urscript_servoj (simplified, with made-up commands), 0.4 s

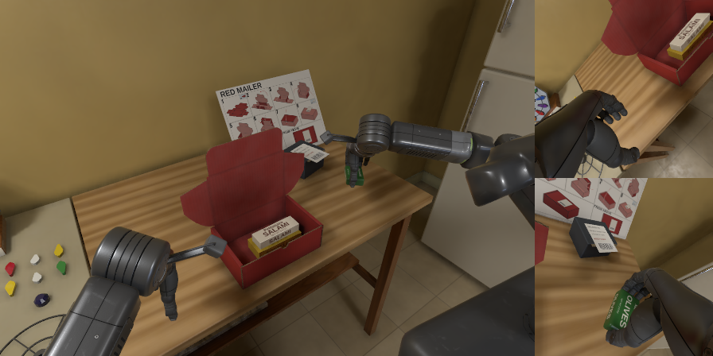R joints 100 33 -82 94 52 -98 85, 600 -181 974, 6 -4 -100, 86 -50 7, 65, tips 15 5 125, 21 84 125, 4 85 125, -13 86 122, -27 81 109. L joints 119 90 -91 127 85 -78 32, 390 363 991, -7 0 -100, -99 10 7, 56, tips 15 -11 125, 21 -82 125, 4 -82 126, -13 -83 122, -27 -85 110. Torso joints 220. Base. Camera -10 342 1496, 75 -32 -57, -40 -91 -2
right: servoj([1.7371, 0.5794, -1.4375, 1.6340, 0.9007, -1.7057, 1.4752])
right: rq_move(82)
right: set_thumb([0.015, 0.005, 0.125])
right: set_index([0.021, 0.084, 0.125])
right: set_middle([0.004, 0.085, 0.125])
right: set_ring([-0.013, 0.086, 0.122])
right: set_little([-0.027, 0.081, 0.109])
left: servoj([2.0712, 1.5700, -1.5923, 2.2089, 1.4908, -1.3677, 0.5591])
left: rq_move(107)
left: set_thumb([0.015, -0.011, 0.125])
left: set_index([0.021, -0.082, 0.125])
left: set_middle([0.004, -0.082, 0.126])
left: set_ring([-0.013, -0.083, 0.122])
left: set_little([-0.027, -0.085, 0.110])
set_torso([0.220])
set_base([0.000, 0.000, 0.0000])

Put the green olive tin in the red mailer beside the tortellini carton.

right: servoj([1.7336, 0.5292, -1.3910, 1.7095, 0.9447, -1.6162, 1.3220])
right: rq_move(121)
right: set_thumb([0.013, 0.024, 0.124])
right: set_index([0.022, 0.073, 0.125])
right: set_middle([0.004, 0.080, 0.125])
right: set_ring([-0.013, 0.083, 0.122])
left: set_index([0.021, -0.083, 0.125])
left: set_middle([0.004, -0.083, 0.126])
